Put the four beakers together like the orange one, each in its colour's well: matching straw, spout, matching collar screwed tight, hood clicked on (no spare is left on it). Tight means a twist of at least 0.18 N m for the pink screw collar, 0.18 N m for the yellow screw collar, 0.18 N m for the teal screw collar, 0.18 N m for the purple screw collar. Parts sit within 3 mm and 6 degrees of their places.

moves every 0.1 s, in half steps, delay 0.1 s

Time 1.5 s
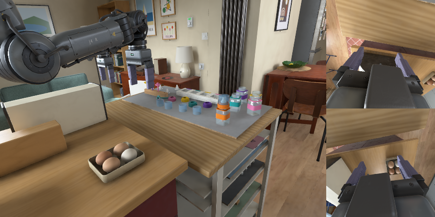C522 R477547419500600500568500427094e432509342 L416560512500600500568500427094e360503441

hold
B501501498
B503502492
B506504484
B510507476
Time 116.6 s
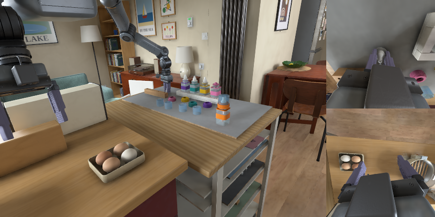C522 R432544333523594475446491416094e368526413 L500605594500600500556500417024e442495571

L500414500
L500400502
L502396500
L513400491
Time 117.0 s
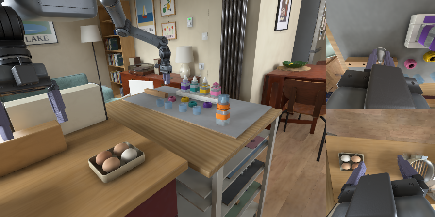C522 R432544333523594475446491416094e368526413 L500587595500600500556500417024e436488576

L526408480
L549434464e534466519
L571466446e565464518
L582486435e581468510
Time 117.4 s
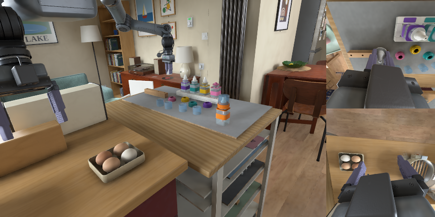C522 R432544333523594475446491416094e368526413 L510570587500600500556500417024e441479581

L582494433e586474500
L582498435e589474494
L584500435e594476487
L580498435e588478480
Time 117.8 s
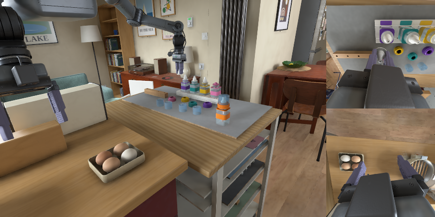C522 R432544333523594475446491416094e368526413 L528569572500600500556500417024e461473580

L576498439e581490471
L569498444e575496467
L561498449e567490468
L556498455e557500465
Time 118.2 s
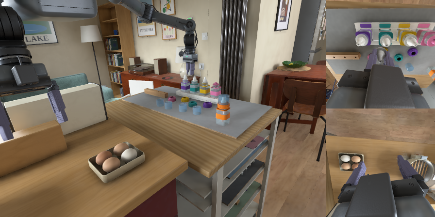C522 R432544333523594475446491417094e368526413 L543569559500600500556500417024e478471573

L558498455
L561500451
L565500446
L574498441
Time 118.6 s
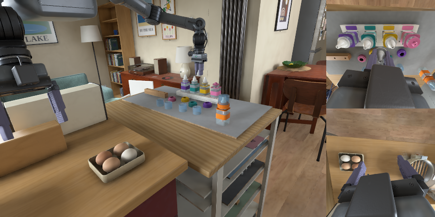C522 R432544333523594475446491416094e368526413 L557568549500600500556500417024e489477561

L580498435
L582504433
L574512441
L546522462
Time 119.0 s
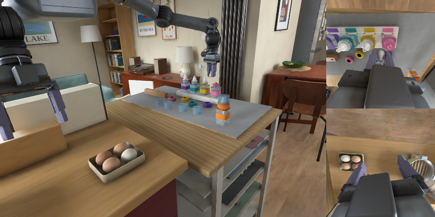C522 R432544333523594475446491417094e368526413 L574570535500600500556500417024e504479539

L519528486
L504520498
L502506500
hold
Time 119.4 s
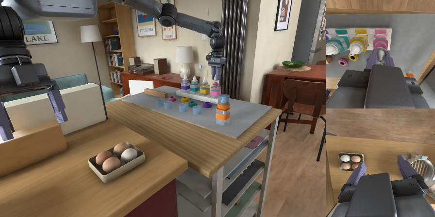C522 R432544333523594475446491416094e368526413 L576574533500600500556500417024e507479533

hold
L500500500
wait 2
L502510500
L504522502
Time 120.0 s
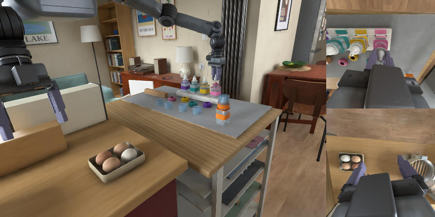C522 R432544333523594475446491416094e368526413 L576575534500600500556500417024e507479533

L502524500
L502522500
L502518500e503504486
L500512498
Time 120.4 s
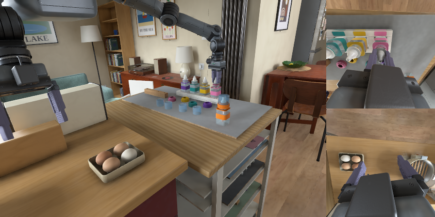C522 R432544333523594475446491416094e368526413 L577579533500600500556500417024e509479527

L498506502
hold
hold
L500502500500500500516
hold
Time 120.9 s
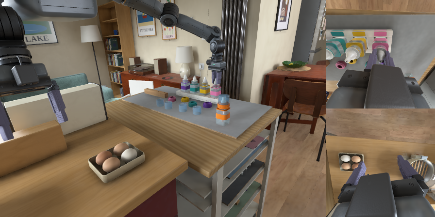C522 R432544333523594475446491416094e368526413 L577580534500600500556500417024e509479527

hold
hold
hold
hold
L500496500
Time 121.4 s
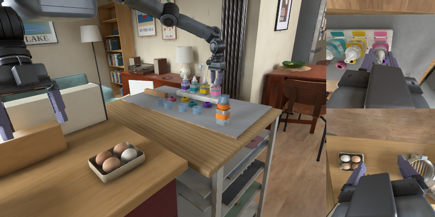C522 R432544333523594475446491416094e368526413 L577580534500600500556500417040e509479527

L500482500500494500500
L500468498500486500533
L495464493500476500500
L485474485500468500500
